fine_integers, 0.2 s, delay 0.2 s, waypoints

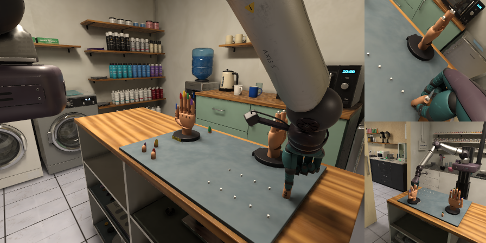R 557 -316 57, 0 0 -100, 96 29 0, 6, tips 15 31 125, 15 61 126, 6 43 74, -10 40 66, -21 40 59. Base. Camera 92 -463 333, 61 74 -29, 77 -64 0
55702,-31588,5685,18750,25198,-40,574,1490,3125,12483,1550,6054,12633,617,4343,7416,-1017,4035,6589,-2118,3950,5946,0,0,0

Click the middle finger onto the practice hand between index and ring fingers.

55865,-31418,8374,18756,25200,-38,0,1695,4924,11822,1886,4134,11873,613,4343,7116,-1017,4035,6289,-2118,3950,5746,-39,44,0
